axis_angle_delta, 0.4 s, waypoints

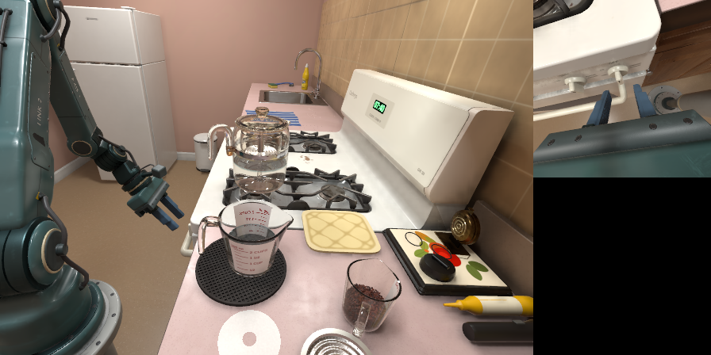R 281 172 872, 42 -43 -80, -72 -70 0, 40. Camera 48 -372 1308, 64 60 -47, 70 -71 5

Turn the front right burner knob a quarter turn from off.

position: 2.4 -2.2 -3.1; rotation: -0.73 -0.68 0.01 9.5
